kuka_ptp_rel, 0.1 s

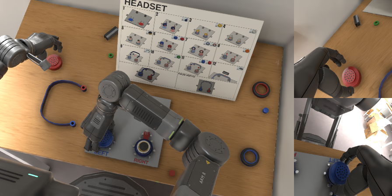R joints 49 17 -70 94 86 -95 -84, 286 4 44, 0 -1 -100, -91 42 0, 62, tips 15 8 124, 24 85 125, 6 85 125, -10 39 63, -21 39 57. L joints 29 39 -32 96 37 -64 15, 521 250 47, 0 0 -100, -97 26 0, 61, tips 15 -9 125, 24 -85 126, 6 -84 126, -10 -40 66, -21 -39 60. Torso joints 302. Base. Camera 55 -177 1083, 35 7 -93, 21 -98 1

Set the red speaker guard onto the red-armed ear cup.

R: PTP_REL {A1 0.00, A2 -0.01, A3 0.03, A4 -0.07, A5 0.10, A6 -0.12, A7 -0.14}
R: GRIP(62.1)
L: GRIP(61.1)
